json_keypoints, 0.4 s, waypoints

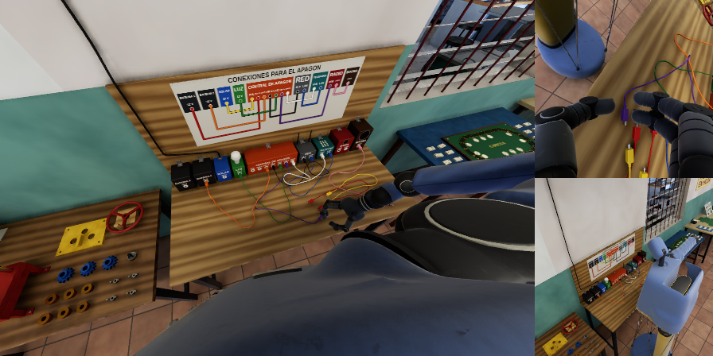R 336 -410 75, 16 58 -80, 84 34 42, 25, tips 0 -24 159, 15 23 160, -15 23 160. Base. Head -20 54. Camera 120 -35 879, 55 -20 -81, -34 -94 -1
{"arm": {"points": [316.1, -479.5, 171.2, 316.7, -418.0, 65.7, 354.3, -402.8, 84.3], "thumb": [0.0, -24.4, 158.8], "index": [15.2, 22.8, 160.0], "middle": [-15.2, 22.7, 160.1]}, "base": [0.0, 0.0, 0.000], "head": [-0.349, 0.944]}

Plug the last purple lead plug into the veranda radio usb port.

{"arm": {"points": [336.2, -426.5, 176.8, 322.0, -412.7, 56.3, 356.3, -385.1, 63.7], "thumb": [0.0, -24.7, 159.3], "index": [15.2, 23.1, 160.5], "middle": [-15.2, 21.9, 159.7]}}
